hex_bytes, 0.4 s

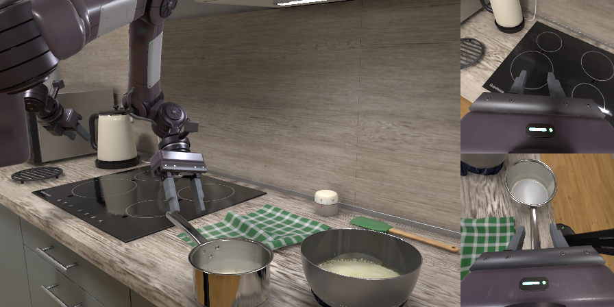R -97 315 892, 22 78 -58, -78 -22 -58, 51. L -461 240 1344, 28 64 71, 93 0 -36, 44. Camera 446, -1 22 97, 100 3 0

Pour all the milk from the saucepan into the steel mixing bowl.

8107CCA278088067F58D18008008008008008009A7
